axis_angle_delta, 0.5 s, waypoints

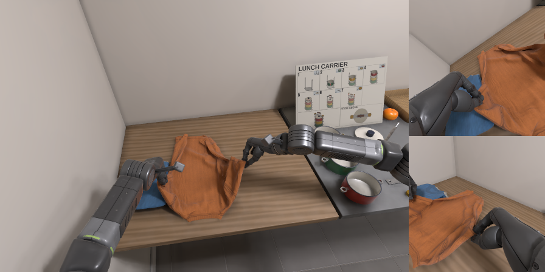R 600 5 119, -3 47 -88, 100 6 0, 0, tips 14 39 125, 22 47 125, 7 48 126, -10 43 56, -22 42 51. L 637 292 106, 2 -11 -99, -98 19 -4, 0, tips 14 -41 125, 22 -45 124, 7 -53 126, -10 -43 56, -22 -42 51. Base. Camera 137 284 764, 69 -20 -69, -32 -95 -4

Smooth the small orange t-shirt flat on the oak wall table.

right position: 0.0 0.0 0.0; thumb: 0.3 2.5 -1.0; index: -0.2 -1.0 -0.4; middle: -0.3 -1.0 -0.6; ring: 0.0 0.0 0.0; little: 0.0 0.0 0.0
left position: -0.5 -2.8 1.3; rotation: -0.96 0.28 0.00 2.5; thumb: 0.3 -2.3 -0.9; index: -0.2 0.6 -0.2; middle: -0.2 1.1 -0.6; ring: 0.0 0.0 0.0; little: 0.1 0.1 0.1
